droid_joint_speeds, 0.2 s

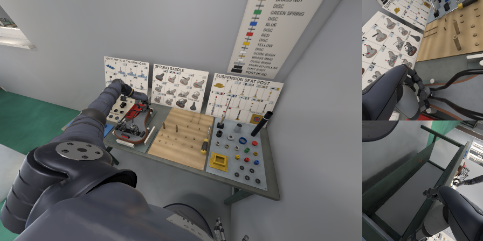R joints -50 12 -5 99 125 -31 135, 229 -164 702, 95 -2 -30, -5 98 -22, 96, tips 15 -12 123, 21 106 124, 4 106 125, -13 107 122, -28 104 102. L joints 37 56 -17 40 91 -76 -80, 521 592 864, 1 0 -100, -75 66 0, 1, tips 18 -34 107, 19 -55 108, 6 -45 63, -10 -43 56, -22 -42 51. Torso joints 740. Head 32 49. Camera 117 41 1449, 56 35 -75, 52 -85 0

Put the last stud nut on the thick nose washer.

[0.00, 0.00, 0.00, 0.00, 0.00, -0.01, -0.01, 0.00, 0.000, 0.000, 0.000, 0.000, 0.000, 0.000, 0.000, 0.000, 0.000, 0.000, 0.000, 0.000, 0.000, 0.000, 0.000, -1.10, 0.35, 0.34, 1.27, -0.13, 1.15, 2.01, 0.95, -0.001, 0.018, 0.004, -0.001, -0.014, 0.002, 0.000, 0.000, 0.000, 0.000, 0.000, 0.000, 0.000, 0.000, 0.000, 0.000, 0.00, 0.00]
